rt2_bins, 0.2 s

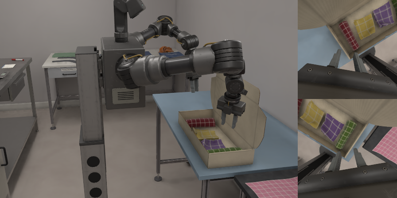R 496 -256 218, 6 20 -98, 69 -72 -11, 39. L 501 237 218, 5 -20 -98, -70 -70 10, 38. Base. Camera -65 -1397 776, 16 93 -34, 98 -17 -1

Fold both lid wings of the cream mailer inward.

0 131 118 140 135 124 153 172 131 138 140 120 126 102 174 128 128 128
